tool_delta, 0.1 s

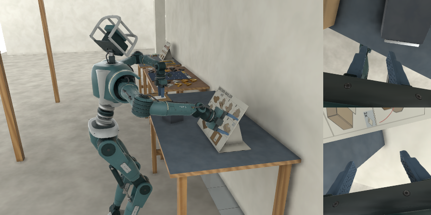R 343 567 1248, 85 51 16, 50 -86 9, 80. L -17 568 1815, 0 100 1, 44 1 -90, 36. Base. Camera 1567, -1 34 94, 100 2 0

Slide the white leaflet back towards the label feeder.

R499500450500500500500 L500500500 B500500500
